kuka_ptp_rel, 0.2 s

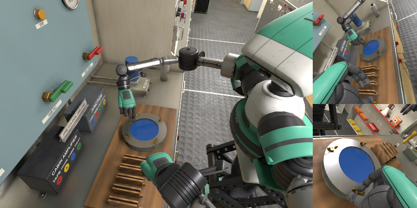R joints 88 30 -86 58 121 -85 -90, 552 -125 59, 0 0 -100, -43 90 0, 5, tips 39 32 123, 20 61 126, 6 43 74, -10 40 66, -21 39 59. L joints 83 93 -58 127 119 -71 -27, 364 254 220, 0 0 -100, -46 89 0, 25, tips 15 -27 124, 23 -67 126, 6 -68 125, -10 -40 66, -22 -39 59. Torso joints 256. Base. Camera 366 493 722, 8 -73 -68, -99 -14 4

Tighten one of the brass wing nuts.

R: GRIP(0.0)
R: SET_thumb({thumb_x -1.4, thumb_y 7.2, thumb_z -0.1})
R: SET_index({index_x 0.5, index_y -6.1, index_z -0.3})
L: GRIP(25.3)
